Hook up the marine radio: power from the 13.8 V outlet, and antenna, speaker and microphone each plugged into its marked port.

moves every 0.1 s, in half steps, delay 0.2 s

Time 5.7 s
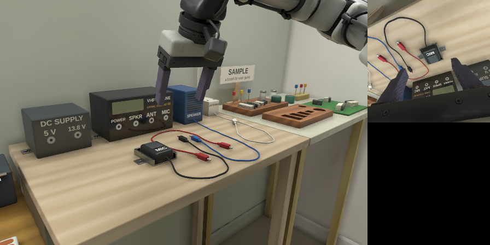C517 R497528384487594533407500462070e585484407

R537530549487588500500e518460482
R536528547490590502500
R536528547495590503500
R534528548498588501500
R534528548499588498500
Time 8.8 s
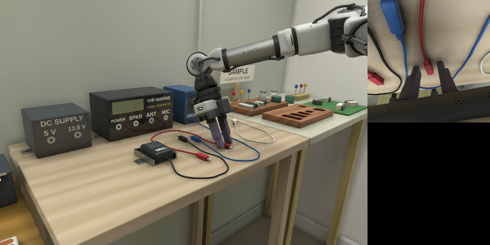C517 R528567422532591472567500574031e590491407

R500500500
R500500500500500500500
hold
hold
hold
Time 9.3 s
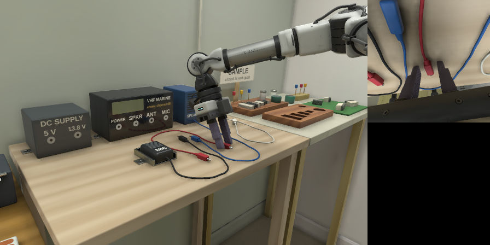C517 R528567423531591472567500574027e591491407

hold
hold
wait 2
R501490502
R498480501500498500500
R494468501500488500500
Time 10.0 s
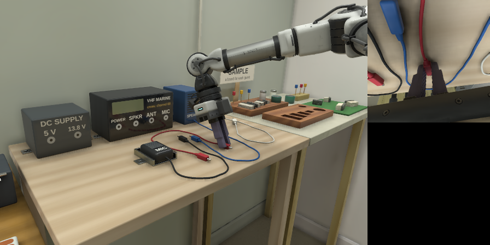C517 R528566423531591472567500574012e591490407

R482464500500474500500
R466472503500450500500
R453486503499428498500
R442494503500416500500
R438496505500412500500
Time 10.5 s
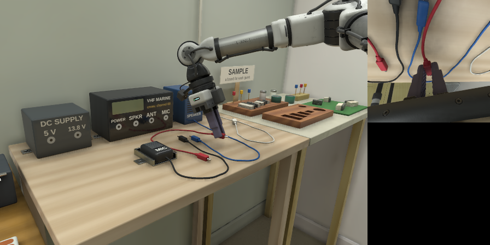C517 R521559423539591485536500593012e583486408

R438496505500410500500
R436496504500410500500
R431496504501410502500
R429496505499410503500
R430496502498410501500
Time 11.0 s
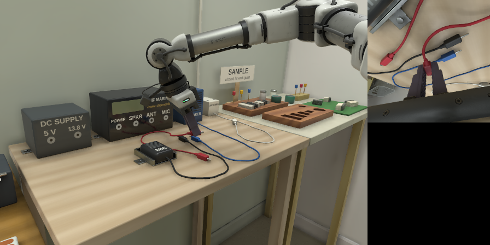C517 R503558424538591520454500589012e569484408

R430496502500410500500
R428496501500410500500
R427496499500410500500e501506502
R428496497501410502500
R427498495499410503500
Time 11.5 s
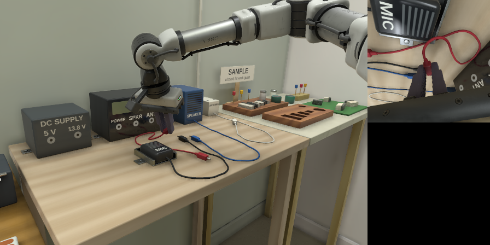C517 R484557424511591541403501524012e565483408

R427496495500410500500
R430498493500414500500
R437500499500428500500
R447504505500446500500
R461508512500468500500
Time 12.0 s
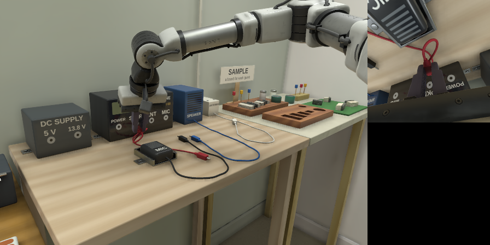C517 R465556423479591536415501448012e566486409

R476508516501488502500
R488504512
R494502507500500500500
hold
hold
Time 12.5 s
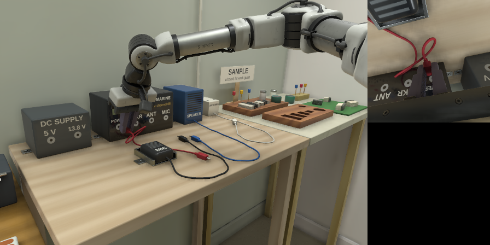C517 R458558426473590533423500436012e563489410

R500500500
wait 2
R499500503
R495500504
R491502509
R488502512
R487500515
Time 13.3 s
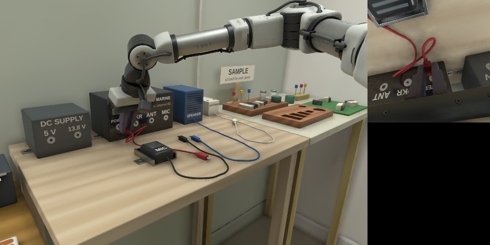C517 R457558427473591533423500436012e562490410

R485500516501498502500
R484500518502500504500
R485500520504500505500
R486500518506500504500
R486500518
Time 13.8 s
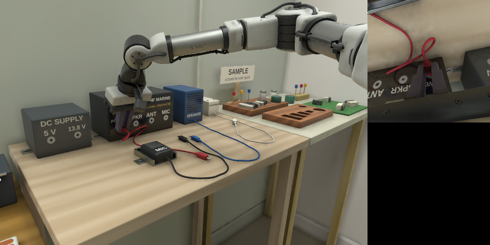C517 R454558430472590533423500436012e560491410

hold
R488500517
R494500507502500504500
R504500498500500500500
R505500496
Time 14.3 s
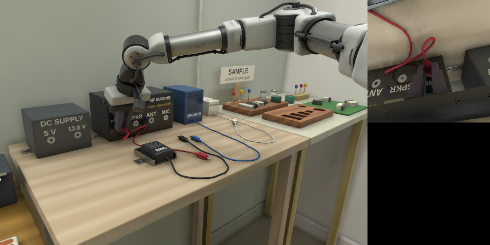C517 R454558430473590533423500436012e559491410

hold
hold
hold
R502500499497500499514
hold
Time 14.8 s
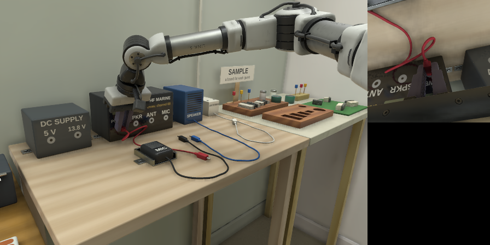C517 R454558430473590533423500436012e560490410

hold
hold
hold
hold
hold
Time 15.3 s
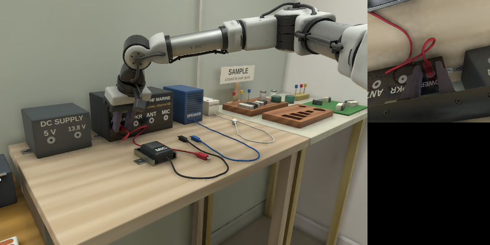C517 R454558430473591532423500436026e560490410

hold
R505492496
R509482491500502500500
R517472485500512500500
R526470481500526500505
R541480483500550500500
R550492485500572500500e493480494
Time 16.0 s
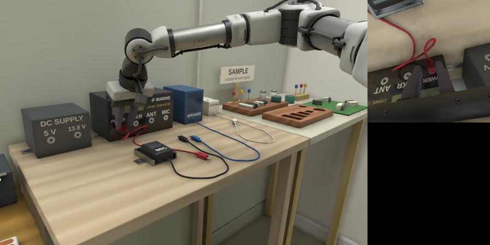C517 R458553427476591535417500444026e562486409

R553500486500584500500
R555502485500588500500
R556502482499588498500
R558502482499588498500
R557502480499588498500
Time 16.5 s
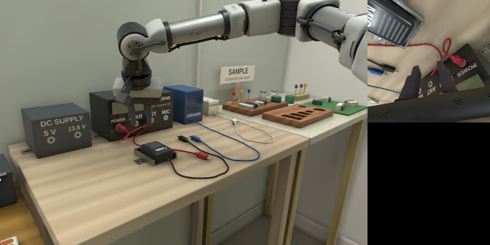C517 R473552423506591542401500516031e558482407

R556502478500590500500
R553502477500590500500
R552502475499588498500
R552502475499588498500
R550502474502590499500
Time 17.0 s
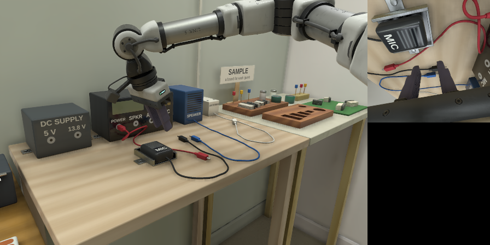C517 R488553417535591523446500584031e556482407

R550502474502590499500
R547502473500588500500
R545502474500588500500
R543504473500586500500
R534510479500572500500
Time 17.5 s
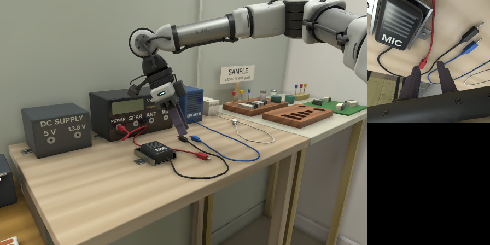C517 R501553410541591489526500596031e566483408

R524516486499554498500
R514518491499530498500
R505516496500512500500
hold
R500502500
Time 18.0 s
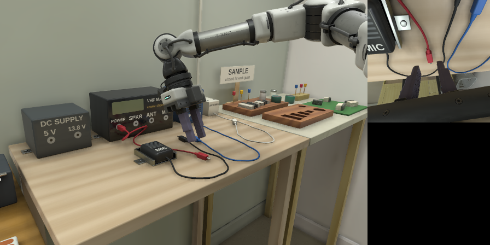C517 R507557406533591473564500577031e575485408

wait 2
R504506498500502500500
R508514498
R512526497498504501500
R513534494498506501500
R512534492500506500500
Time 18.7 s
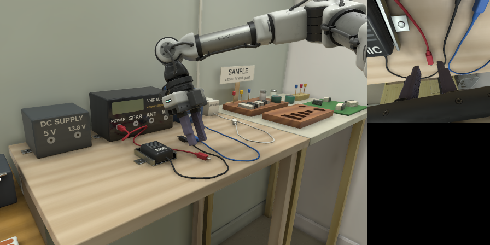C517 R508559406532591473565500576031e577486408

R507528492
R505518496
R504510498
hold
hold
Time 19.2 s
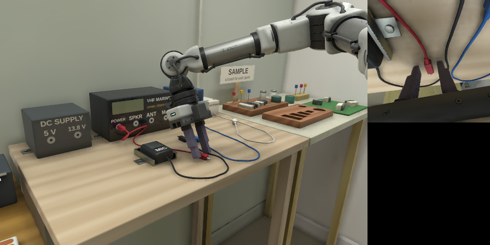C517 R511566404531591471568500574031e579489409

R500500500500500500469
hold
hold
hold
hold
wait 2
